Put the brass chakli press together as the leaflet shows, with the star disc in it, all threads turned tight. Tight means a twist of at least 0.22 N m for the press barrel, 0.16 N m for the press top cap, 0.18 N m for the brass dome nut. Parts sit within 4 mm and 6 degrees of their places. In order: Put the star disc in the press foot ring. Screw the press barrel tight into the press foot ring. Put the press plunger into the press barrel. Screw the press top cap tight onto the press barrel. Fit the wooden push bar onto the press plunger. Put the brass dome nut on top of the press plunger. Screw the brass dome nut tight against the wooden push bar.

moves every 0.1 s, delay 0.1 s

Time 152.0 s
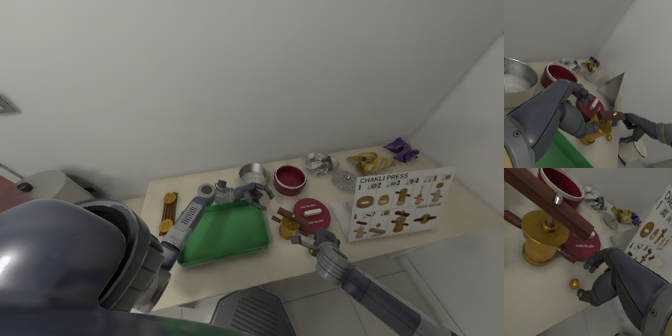C549 R562672301500600500550500587043t515518624i524576625m506576625r490540566l479539559e606613224 L515648335583530453450500413044t515483624i524424625m507424625r490460566l478461560e432631264 E520549

Le471485517
Le473484517
Le483489512
L500500499
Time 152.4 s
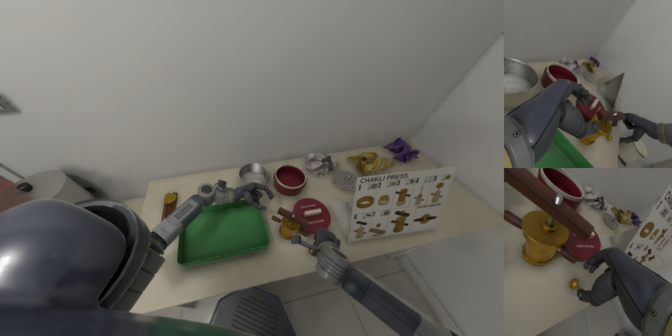C549 R562672301500600500550500587043t515518624i524576625m506576625r490540566l479539559e606613224 L515648335583530453450500413044t515483624i524424625m507424625r490460566l478461560e419625271 E520549

hold
hold
hold
R500509499
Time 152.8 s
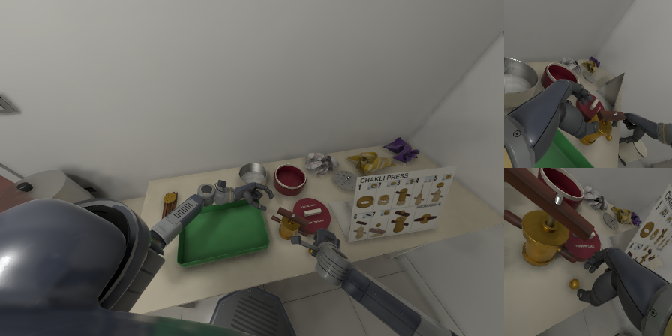C549 R562672301500600500550500587043t515518624i524576625m506576625r490540566l479539559e606613224 L515648335583530453451500413044t515483624i524424625m507424625r490460566l478461560e417624272 E520549

R500519498
R500523498
R500523499
R499521499
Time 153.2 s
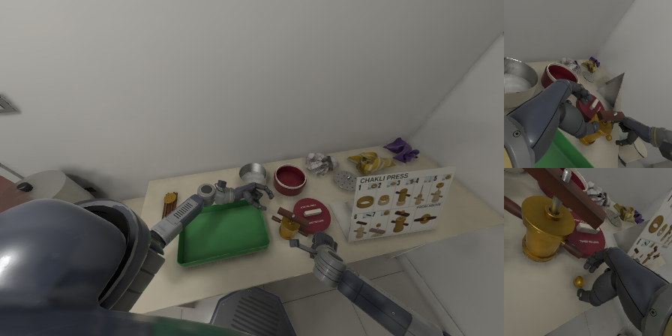C549 R562680300500600500550500587043t515518624i524576625m506576625r490540566l479539559e605614223 L515648335583530453451500413044t515483624i524424625m507424625r490460566l478461560e417624272 E520549

R499517499
R500510499
hold
hold
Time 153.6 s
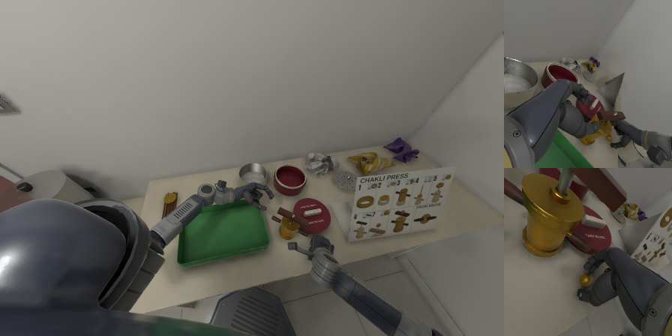C549 R562687300500600500550500587043t515518624i524576625m506576625r490540566l479539559e604616223 L515648335583530453451500413044t515483624i524424625m507424625r490460566l478461560e417624272 E520549

Rt500505500i500496500m500496500
Rt500506500i500495500
Rm500495500
Rt500504500i500495500m500496500
Rt500504500i500495500m500496500
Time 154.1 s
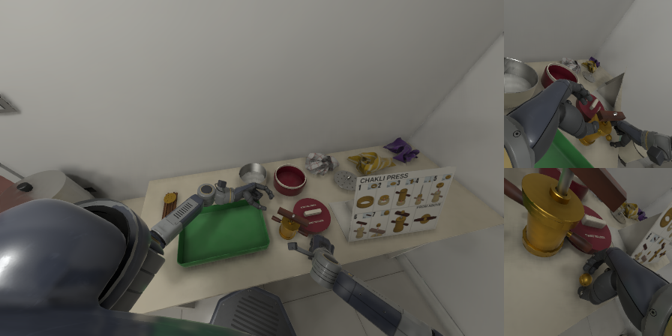C549 R562687300500600500550500587034t515522624i524572625m506572625r490540566l479539559e604616223 L515648335583530453451500413044t515483624i524424625m507424625r490460566l478461560e417624272 E520549

Rt500504500i500495500m500496500
Rt500504500i500495500m500496500
Rt500504500i500495500m500496500
Rt500504500i500495500m500495500
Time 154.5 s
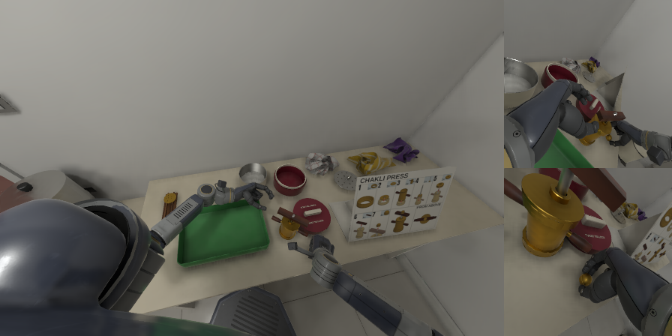C549 R562687300500600500550500587025t515526624i524566625m506567625r490540566l479539559e604616223 L515648335583530453451500413044t515483624i524424625m507424625r490460566l478461560e417624272 E520549

Rt500501500i500499500m500499500
Rt501509498i499497499m500498499r500500499l500500499
Rt501516495i499494498m500495497r500500497l500500497
R500498499t502519494i499492497m500492497
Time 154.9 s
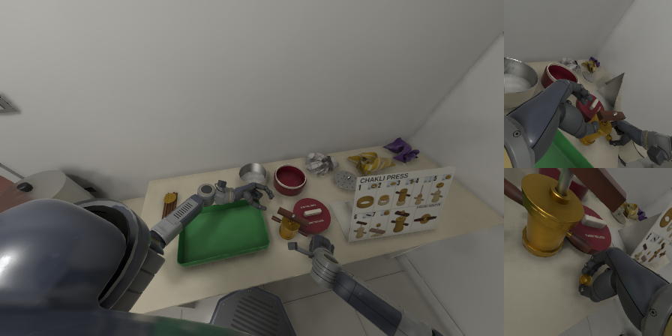C549 R562687300500600500550500587022t515528625i524564625m506566625r490540566l479539559e604616223 L515648335583530453451500413044t515483624i524424625m507424625r490460566l478461560e417624272 E520549

R500486499r500500497l501500497
R501471499t501517495i498490497m499490497r500500497
R501458499l500501498
R501451499r499500497l500500498e510490502
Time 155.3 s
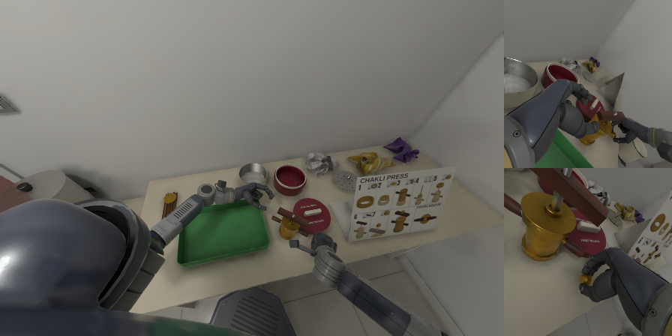C549 R562678300500600500550500587019t515530624i524563625m506565625r491540562l479539555e605614223 L515648335583530453451500413044t515483624i524424625m507424625r490460566l478461560e417624272 E520549

R501448499e509491505
R501447499i499492497r500500497l500501498e506493506
R498449501500497500500e505495510
R493453506500492500500e504494517
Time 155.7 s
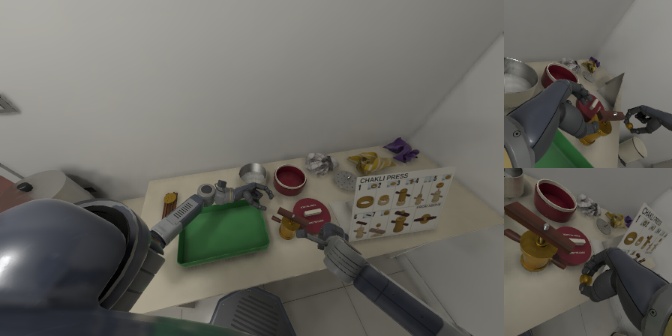C549 R563655300500600500549500587019t515529624i524562625m506565625r490540559l479540553e609611224 L515648335583530453451500413044t515483624i524424625m507424625r490460566l478461560e417624272 E520549

R483462516500482500500t501518495i499492498r500501498l500501499e505491526
R473473525500472500500e507486532
R468484530500466500500e507482535
R466490531500464500500m500490496r499502499l500500499e507479534
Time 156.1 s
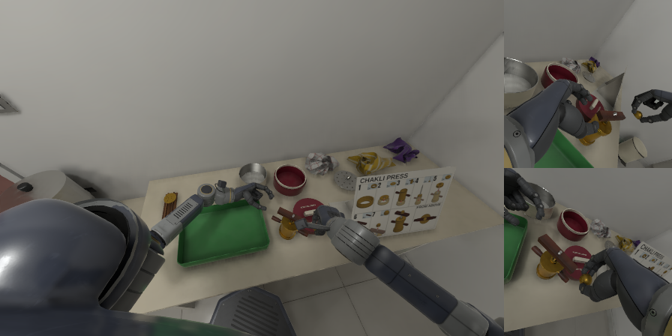C549 R554641309500600500519500598019t515530624i524562625m506565626r490541557l478541552e611607235 L515648335583530453451500413044t515483624i524424625m507424625r490460566l478461560e417624272 E520549

R470493526501462500500e508475528
R478495520501461501500
R488498511500460501500
R496500503500459501500
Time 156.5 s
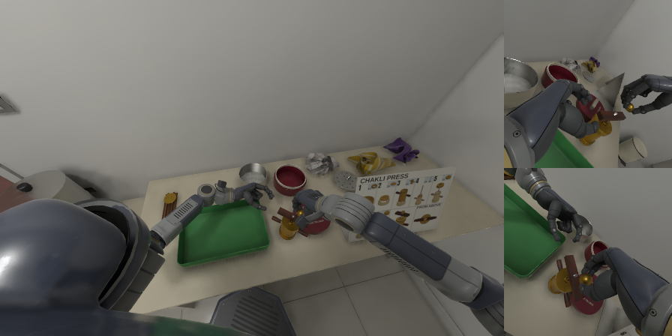C549 R542638319501600499462501592019t515530624i524562625m506565625r490542556l478541551e615596247 L515648335583529453451500413044t515483624i524424625m507424625r490460566l478461560e417624272 E520549

R500500500501459501500
R500500501501459501500
R499500502500458501500
R499500501500456501500
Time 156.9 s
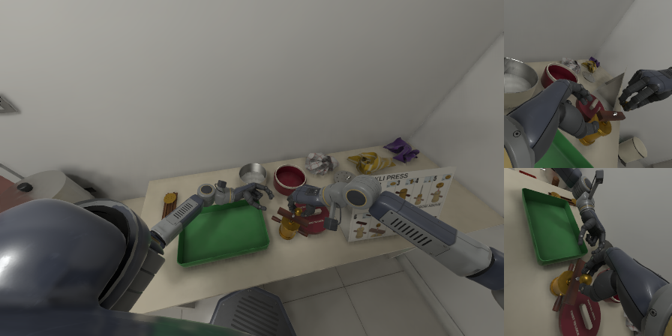C549 R541638320501600500415501552019t515530624i524562625m506565625r490542556l478541551e618585252 L515648335583530453451500413044t515483624i524424625m507424625r490460566l478461560e417624272 E520549

R498500500500453501500
R497500500500451500500
R497500500500450500500e474491541
R498500500500450500500
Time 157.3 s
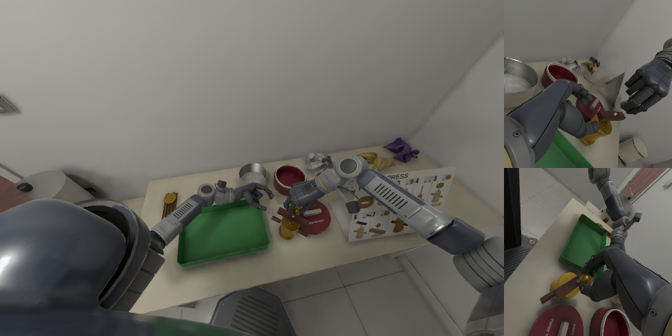C549 R540638321500600500401500483019t515530624i524562625m506565625r490542556l478541551e611586264 L515648335583530453451500413044t515483624i524424625m507424625r490460566l478461560e417624272 E520549

R498499500501450500500
R498499500500451500500e463487537
R498501500500453500500
R499508499500460500500e467491524
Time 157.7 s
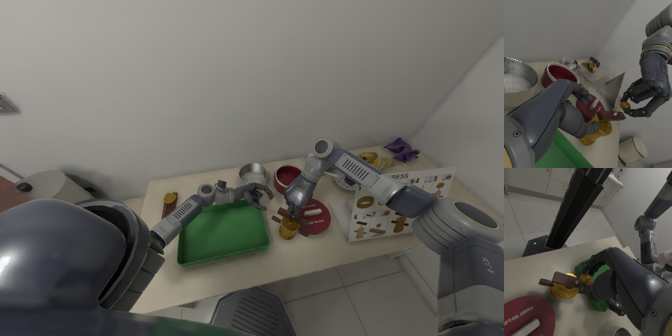C549 R540638321500600500439500421019t515530624i524562625m506565625r490542556l478541551e597580281 L515648335583530453451500413044t515483624i524424625m507424625r490460566l478461560e417624271 E520549

R500512498500469500500e474494517
R501508499501483500500e486499508
hold
hold
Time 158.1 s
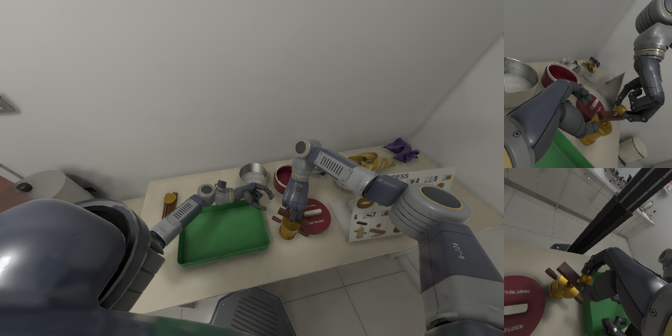C549 R539642321500600500472500404019t515530624i524562625m506565625r490542556l478541551e587578288 L515648335583529453451500413044t515483624i524424625m507424625r490460566l478461560e417624271 E520549

R501500498500500500500
hold
hold
R501503498500500499500
